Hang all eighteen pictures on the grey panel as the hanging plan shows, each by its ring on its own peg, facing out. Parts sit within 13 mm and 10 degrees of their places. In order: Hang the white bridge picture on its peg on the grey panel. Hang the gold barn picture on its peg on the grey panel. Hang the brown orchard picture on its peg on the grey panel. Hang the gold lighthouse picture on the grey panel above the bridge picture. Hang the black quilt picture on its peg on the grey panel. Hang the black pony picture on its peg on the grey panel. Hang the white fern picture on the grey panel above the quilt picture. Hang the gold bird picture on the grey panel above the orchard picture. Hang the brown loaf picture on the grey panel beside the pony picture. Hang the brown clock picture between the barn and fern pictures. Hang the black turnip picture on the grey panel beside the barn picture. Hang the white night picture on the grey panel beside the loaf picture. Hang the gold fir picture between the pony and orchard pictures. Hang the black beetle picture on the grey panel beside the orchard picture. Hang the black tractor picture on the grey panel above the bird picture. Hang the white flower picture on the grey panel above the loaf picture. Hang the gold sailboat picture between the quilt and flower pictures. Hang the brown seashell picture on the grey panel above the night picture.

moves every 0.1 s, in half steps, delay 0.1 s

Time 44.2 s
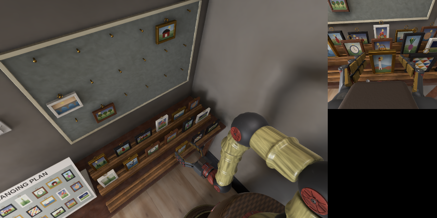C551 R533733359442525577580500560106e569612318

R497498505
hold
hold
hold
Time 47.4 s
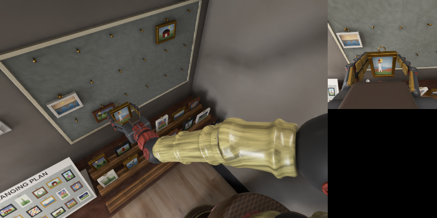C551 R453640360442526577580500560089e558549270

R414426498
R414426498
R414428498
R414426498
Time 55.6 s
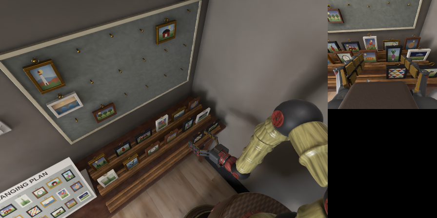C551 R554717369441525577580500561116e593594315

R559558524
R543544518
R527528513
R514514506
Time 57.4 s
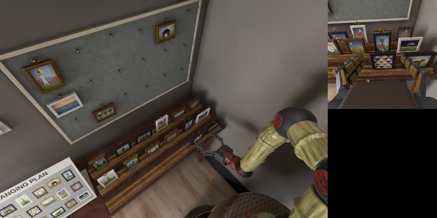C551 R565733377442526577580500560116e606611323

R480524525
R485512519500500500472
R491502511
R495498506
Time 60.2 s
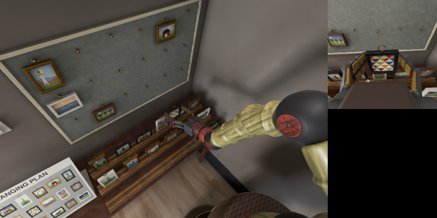C551 R515679390442526577580500560099e573566296

R412438514
R412440514
R411440516
R409440517
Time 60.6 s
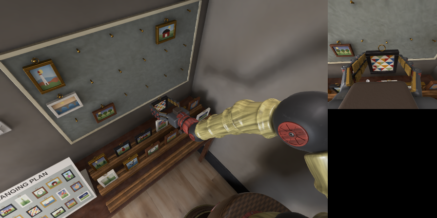C551 R495666393442526577580500560099e567562291

R409442517
R411444518
R411446518
R414448519
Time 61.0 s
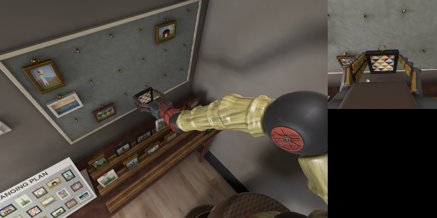C551 R475655397442526577580500560099e561560289

R427456520
R440464516
R462472511
R479482506
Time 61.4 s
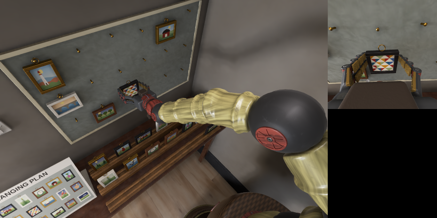C551 R458646401442526577580501560099e554560290

R495488504
hold
hold
hold
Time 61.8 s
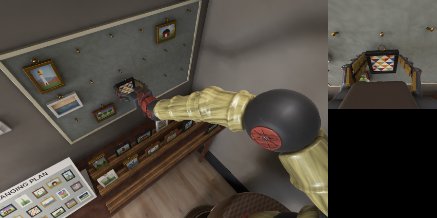C551 R455644402442526577580501560099e553560290

hold
hold
hold
R506496500
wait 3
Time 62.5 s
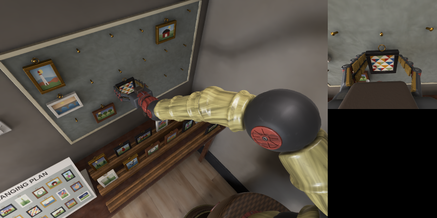C551 R455644402441526577580500560099e553560290

R503488503
R500478506
R498466509
R497462511
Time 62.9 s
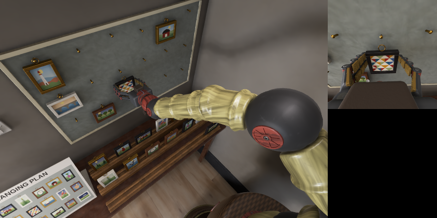C551 R455642403442526577580500560099e553560290

R496466514
R494476514
R492490515
R491496517
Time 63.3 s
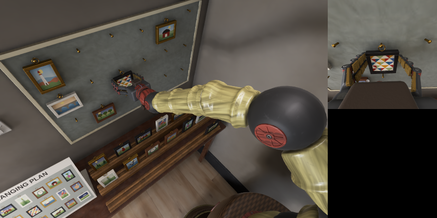C551 R453637406442526577580500560099e554559290

R492498515
R495500510
R499500504
R502500501
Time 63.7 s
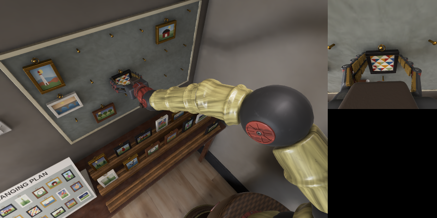C551 R451637409442526577580500560099e552560293

R504502499
hold
hold
R504498499499500498512
hold
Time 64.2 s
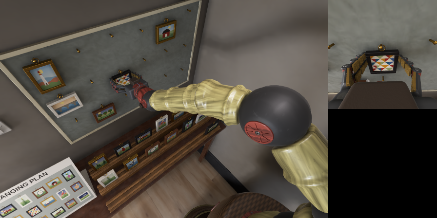C551 R451638409441526577580501560099e551561293

hold
hold
hold
hold
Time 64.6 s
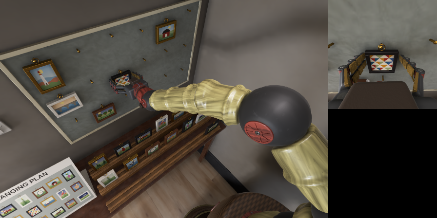C551 R451638409442527577580500560111e551561293

R507496494
R514496485
R527496471
R543496454
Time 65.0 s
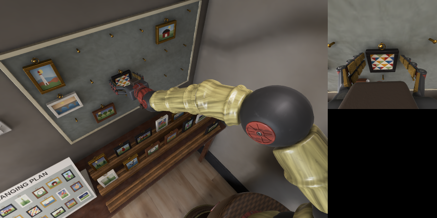C551 R451638408442527577580500560111e552560292

R563504444
R582516444
R595526455500500500521
R598534465
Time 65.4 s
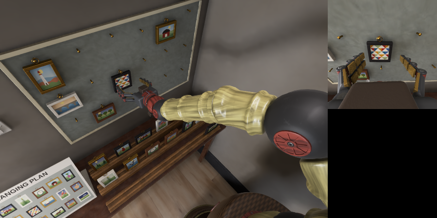C551 R464640397442526577580500560111e560555285

R598538473500502500500
R599542477
R601544480
R602546484
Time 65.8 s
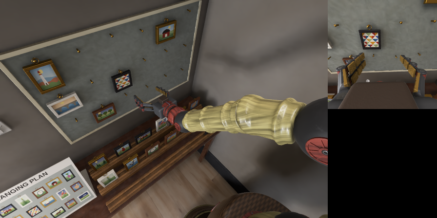C551 R484648390442526577580500560112e569554281

R601548489
R600548491
R598550494
R596552494
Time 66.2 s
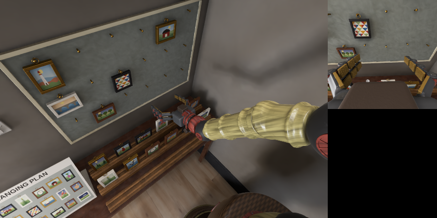C551 R505659387442526577580500560132e575555282

R597552496
R598554498
R594554499
R594558499
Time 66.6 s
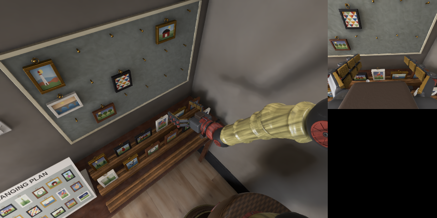C551 R525670387442526577580500560132e581560288

R592558502
R591558504
R589558505
R589560505
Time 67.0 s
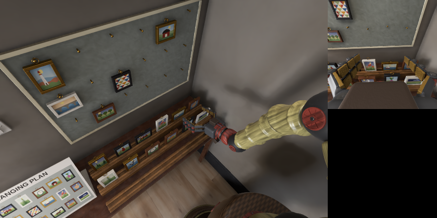C551 R545683387442526577580500560132e589568298

R587562505501502502500
R586564508
R582566509
R581566511
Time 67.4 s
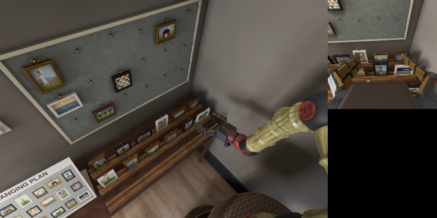C551 R564697389442526577580500560132e601579309

R579570512
R575572515
R570574517
R566576520
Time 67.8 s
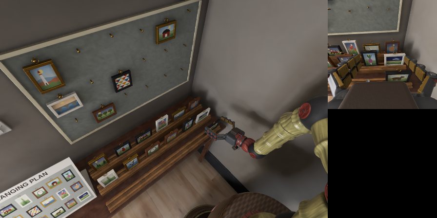C551 R581713393441525577580500560132e615594318

R556574519
R543564518
R529548512
R517530508
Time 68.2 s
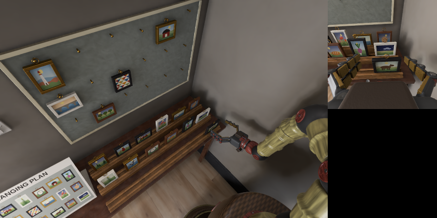C551 R593729397441525577580500560132e625610324

R509514503
hold
hold
hold
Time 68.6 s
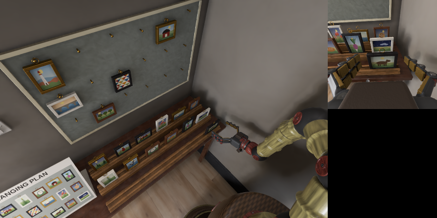C551 R595734399442526577580500560132e627615325

hold
hold
R497496497
R494496495
R497496497
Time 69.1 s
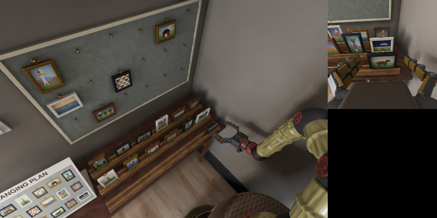C551 R595734399442526577580500560132e627614325

hold
hold
R495506506
R489518514
R482528524
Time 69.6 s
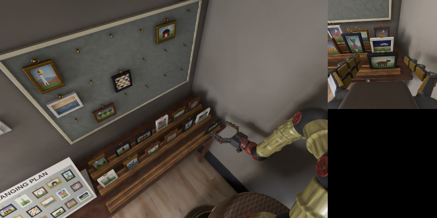C551 R595734399442526577580500560132e626615325

R480530531
R481524527
R482512518500500500476
R490502509
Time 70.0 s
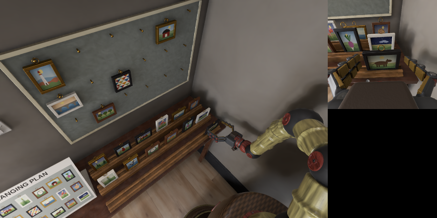C551 R591741405442526577580500560132e623622330

R495498504
hold
hold
hold
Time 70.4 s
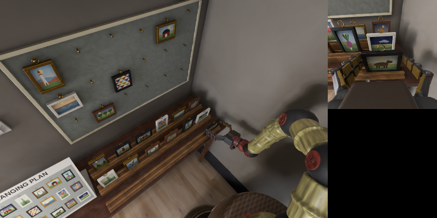C551 R589742407442526577580500560120e622623331

R499496498
hold
hold
R499484498
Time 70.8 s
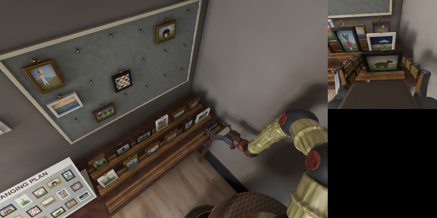C551 R589742407442526577580500560119e622623331

R499468498e495476489
R499442498
R498420499
R490400501
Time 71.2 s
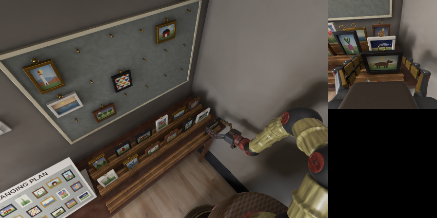C551 R589736407442526577580500560119e621617329

R480390502
R466390504
R452396508
R436406511
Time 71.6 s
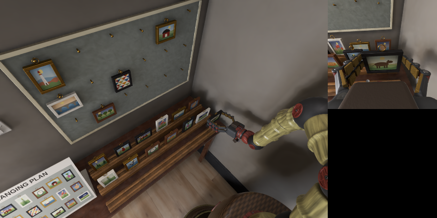C551 R586718407443526578580500559119e615598322

R424416512
R414428513
R408440513
R402452513500498500500
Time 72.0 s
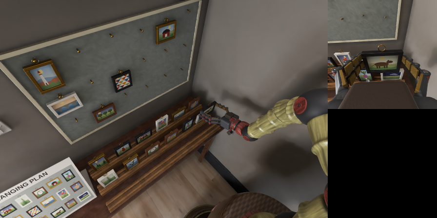C551 R569697411443526578580500559119e603584316

R398458514
R394468515
R393476513
R391482514
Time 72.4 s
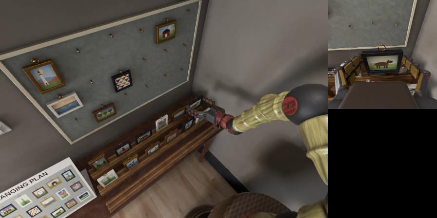C551 R548689414442526577580500560119e590578314

R391486514
R392492515
R392496515
R392498515
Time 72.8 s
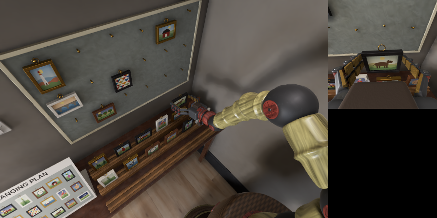C551 R524687418442526577580501560119e577579313

R391502514501500498500
R391504514
R396504514
R410506512
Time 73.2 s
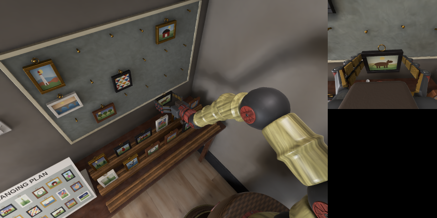C551 R500688422442526578580500560119e564583315

R428504511
R452502506
R474500504
R492498500
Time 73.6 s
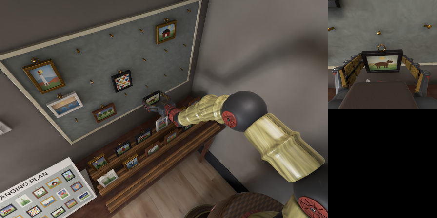C551 R484690424442526577580500560119e555588316

hold
R502496499
hold
hold
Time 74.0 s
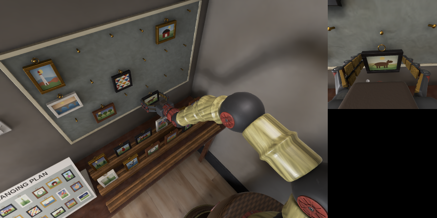C551 R482690424442526577580500560119e554588316

hold
R504496499
R504496501
hold
hold
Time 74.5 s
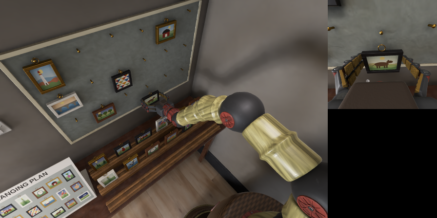C551 R482690425442526577580500560119e554588316

hold
R500486500
R499476504
R497464509
R495460510
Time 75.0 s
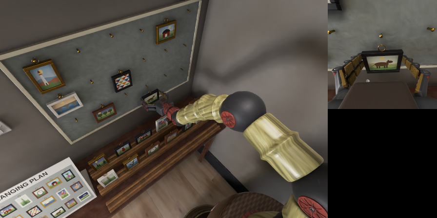C551 R482688425442526577580500560119e555587316

R493466511
R491478511
R490490515
R489494518
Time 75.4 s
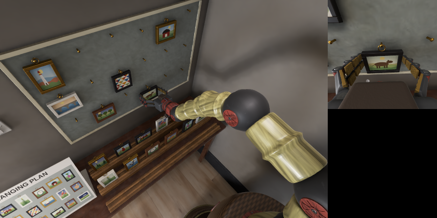C551 R480682428442526577580500560119e555585315

R491500513
R494502508
R499502502
R500500500
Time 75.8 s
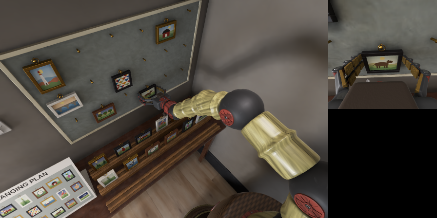C551 R478683431442526577580500560119e554586317

hold
hold
R501500498500500500512
hold
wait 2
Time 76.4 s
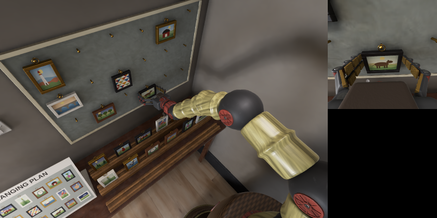C551 R478683431442526577580500560119e553587317

hold
hold
hold
hold
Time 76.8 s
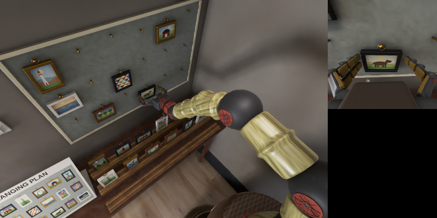C551 R478683431442526577580500560131e553587317

R507496494
R512496486
R522496468
R535496448
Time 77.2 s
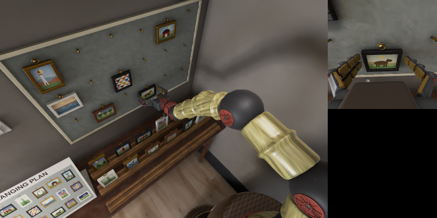C551 R479683430442526577580500560131e554587317

R537498427
R529500408
R515506397500500500475
R502510393
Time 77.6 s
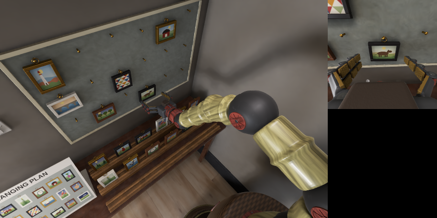C551 R485684415442526577580500560131e557581309

R491514394
R483514394
R477514396
R474516397
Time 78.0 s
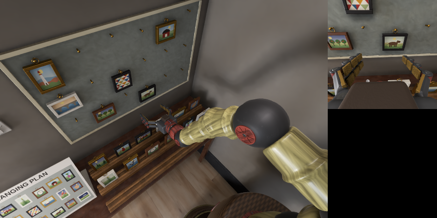C551 R484687393442526577580500560119e555577299

R470516398
R467520397
R464518400
R463520403
